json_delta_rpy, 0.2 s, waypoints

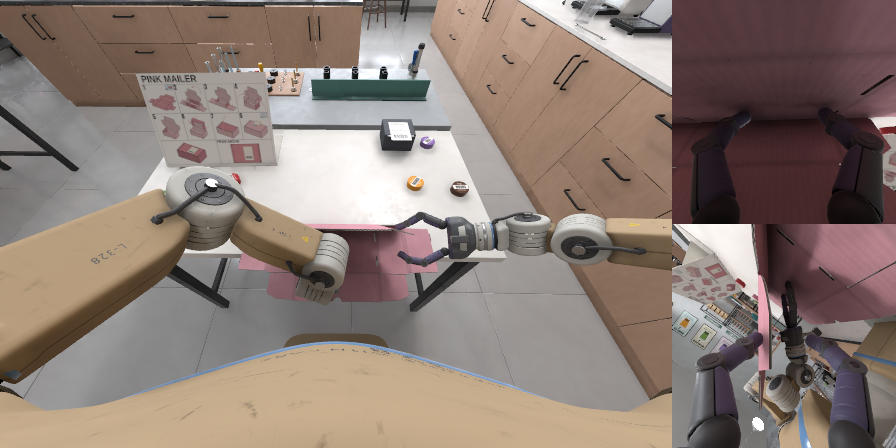R 356 -161 128, 17 90 -40, -82 -9 -56, 49, tips 0 -33 146, 0 33 146. L 404 32 17, 73 -2 -68, 2 100 -1, 80, tips 0 48 146, 0 -48 147. Base. Head 0 56. Camera 89 -3 595, 56 0 -83, 0 -100 0

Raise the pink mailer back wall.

{"right": {"position": {"x": -14.3, "y": -1.0, "z": -13.3}, "rotation": {"roll": -1.1, "pitch": -5.4, "yaw": 2.6}, "grip": 0.38, "thumb": {"thumb_x": 0.0, "thumb_y": 1.0, "thumb_z": -1.0}, "index": {"index_x": 0.0, "index_y": 0.7, "index_z": 0.7}}, "left": {"position": {"x": -1.1, "y": 0.7, "z": -6.5}, "rotation": {"roll": 0.4, "pitch": 0.8, "yaw": 0.0}, "grip": 0.64, "thumb": {"thumb_x": 0.0, "thumb_y": -1.4, "thumb_z": 1.1}, "index": {"index_x": 0.0, "index_y": -2.5, "index_z": 0.7}}, "base": {"forward": 0.2, "left": 0.1, "turn_left": 0.0}, "head": {"pan": 0.0, "tilt": -0.1}}
